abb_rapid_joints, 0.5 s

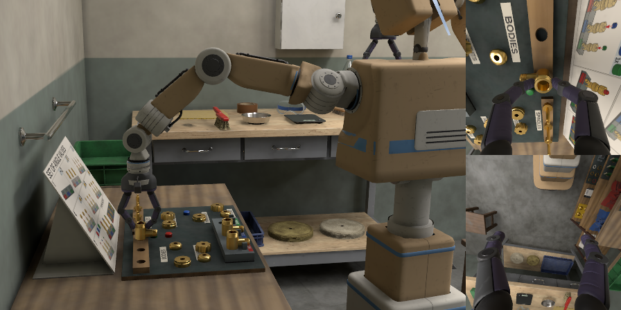R joints 156 -13 -146 64 -62 85 63, 393 -114 452, 0 0 -100, 0 100 0, 126, tips 0 -74 146, 0 74 147. L joints -42 115 -53 67 11 40 13, 145 750 71, 0 0 -100, 15 99 0, 24, tips 0 20 145, 0 -20 146. Torso joints 517. Base. Camera -1324 960 609, 93 -30 -23, -30 -95 1
T_ROB_R: MoveAbsJ [155.7,-12.8,-146.1,64.4,-62.5,85.3,63.4], vmax, fine, tool0;
T_ROB_R: g_MoveTo 126.1;
T_ROB_R: Set_thumb [0.0,-74.4,146.1];
T_ROB_R: Set_index [0.0,73.6,146.7];
T_ROB_L: MoveAbsJ [-41.9,115.0,-53.1,67.4,11.0,40.1,13.4], vmax, fine, tool0;
T_ROB_L: g_MoveTo 24.1;
T_ROB_L: Set_thumb [0.0,20.3,145.2];
T_ROB_L: Set_index [0.0,-20.4,145.6];
Set_torso [516.6];
Set_base [0.0,0.0,0.0];

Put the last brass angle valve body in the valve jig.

T_ROB_R: MoveAbsJ [155.8,-12.6,-146.0,64.5,-62.6,85.2,63.3], vmax, fine, tool0;
T_ROB_L: MoveAbsJ [-35.4,118.5,-59.5,71.1,12.2,40.9,13.7], vmax, fine, tool0;
T_ROB_L: g_MoveTo 9.1;
T_ROB_L: Set_thumb [0.0,8.7,141.6];
T_ROB_L: Set_index [0.0,-3.3,139.4];
Set_base [0.0,0.1,0.0];
